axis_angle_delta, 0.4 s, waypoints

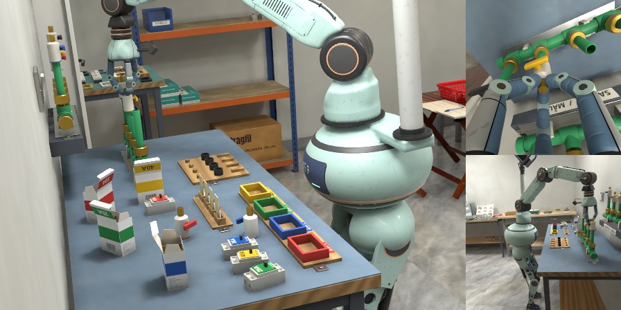R 524 -369 227, 4 1 -100, 78 63 4, 8, tips 0 -12 146, 10 6 146, -11 6 146. Base. Camera 672 1447 574, -23 -92 -30, -96 27 -8

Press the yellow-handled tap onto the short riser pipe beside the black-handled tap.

position: -0.1 0.0 -1.1; gripper: 0.5; thumb: -0.1 1.7 -0.9; index: -2.1 -1.1 -1.5; middle: 2.2 -1.5 -1.6
base: 0.0 0.0 0.0
